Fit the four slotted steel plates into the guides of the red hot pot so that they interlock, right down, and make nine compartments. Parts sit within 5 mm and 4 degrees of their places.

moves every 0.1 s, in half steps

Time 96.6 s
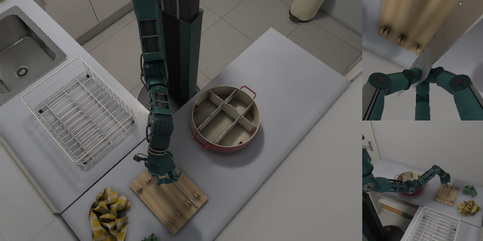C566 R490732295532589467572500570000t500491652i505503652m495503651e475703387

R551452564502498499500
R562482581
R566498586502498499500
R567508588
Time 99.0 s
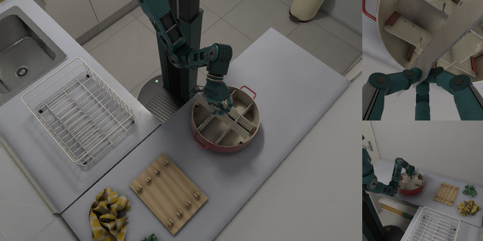C566 R540732360533590471569498573000t500491652i505503652m495503651e498724423

R500516500
R497518499498500501500
R495518498
R494518496
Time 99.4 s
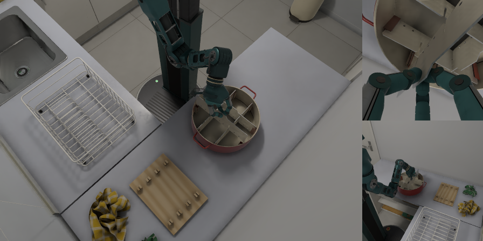C566 R540736360532590471569499573000t500491652i505503652m495503651e497726425

R496516495
R497516497
R497516499
R498518501
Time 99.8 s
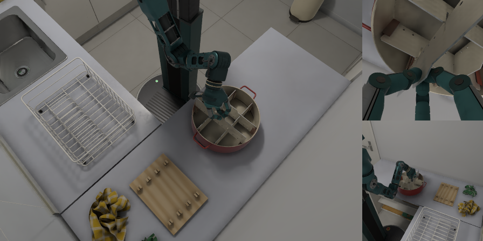C566 R539740359532590471569499573000t500491652i505503652m495503651e495727426

R499520503
R499524503
R498530501
R500534500
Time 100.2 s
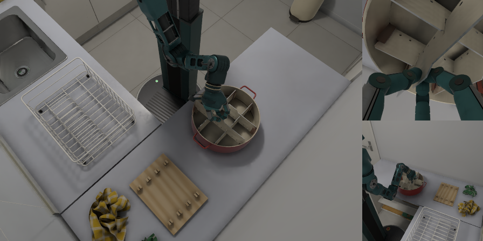C566 R539745359532590471569499573000t500491652i505503652m495503651e493729428

R500536500
R499534503
R498528501
R498522501
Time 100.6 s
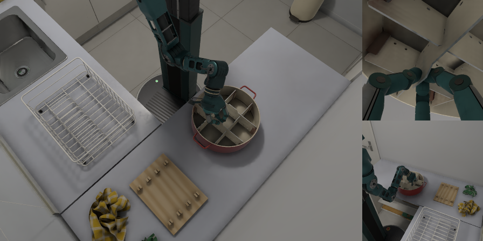C566 R539754359532590471569499573000t500491652i505503652m495503651e490731431

R500516500
R501508502
R501502502
hold
